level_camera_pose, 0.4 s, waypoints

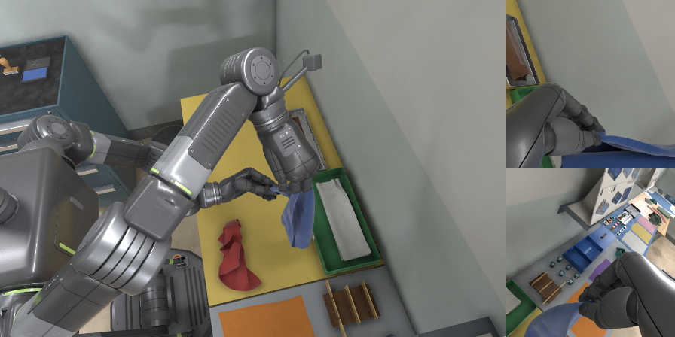R 63 539 302, 14 99 4, 48 -3 -88, 0, tips 15 40 125, 22 50 126, 3 48 125, -12 47 122, -28 49 109. L 7 737 380, 93 -2 -38, -37 -26 -89, 0, tips 14 -42 126, 22 -51 126, 4 -50 126, -13 -47 122, -28 -49 109. Base. Camera 1037, -5 86 52, 100 6 0
R516635325514599504548497412000t500500500i500500500m500500500r500500500l500500500 L502684345593498462463474411000t500500500i500500500m500500500r500500500l500500500 B500500500

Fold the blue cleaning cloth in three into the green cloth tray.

R516637324513599505558496419000t502518494i498490496m500496498r500501500l500501500 L501683349587504451452486413000t502481493i497512495m500505497l501500500
